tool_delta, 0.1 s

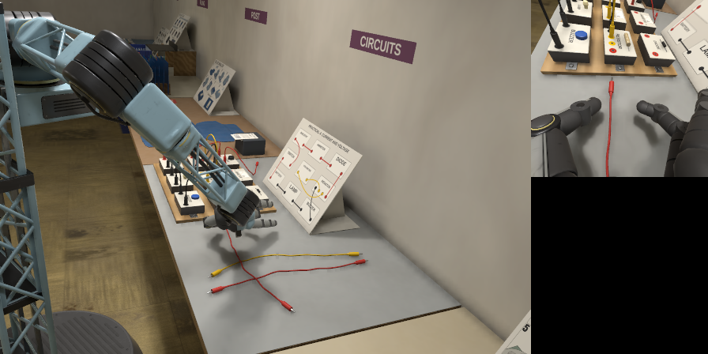R -51 668 1201, -9 60 79, 97 -14 22, 57, tips 0 -42 167, 30 124 157, 0 39 168, -30 125 157. Base. Camera 712, 3 39 92, 100 -8 0

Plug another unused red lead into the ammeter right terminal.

R503496510500500500483t500509491i500499501m500490492r500500500 B500500500
